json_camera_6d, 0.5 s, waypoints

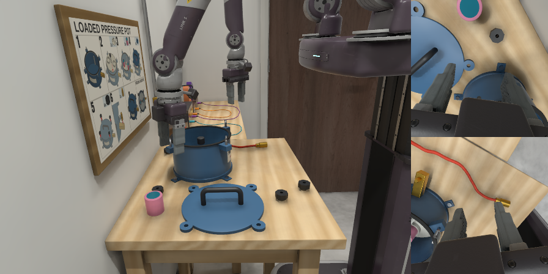R 121 -147 1047, 6 94 34, 83 -24 51, 42. L -94 23 732, 0 94 33, -61 -27 75, 67. Base. Camera 1243, -7 -94 -34
{"right": {"position": [0.121, -0.147, 1.047], "rotation": [-0.559, -0.251, 0.790, 0.827, -0.237, 0.510], "gripper": 0.042}, "left": {"position": [-0.094, 0.023, 0.732], "rotation": [-0.795, 0.202, -0.572, -0.607, -0.266, 0.749], "gripper": 0.067}, "base": [0.000, 0.000, 0.000]}

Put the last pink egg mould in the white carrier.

{"right": {"position": [0.121, -0.147, 1.047], "rotation": [-0.559, -0.251, 0.790, 0.827, -0.237, 0.510], "gripper": 0.042}, "left": {"position": [-0.141, 0.125, 0.685], "rotation": [-0.983, 0.025, -0.183, -0.180, -0.330, 0.926], "gripper": 0.074}, "base": [0.000, 0.000, 0.000]}
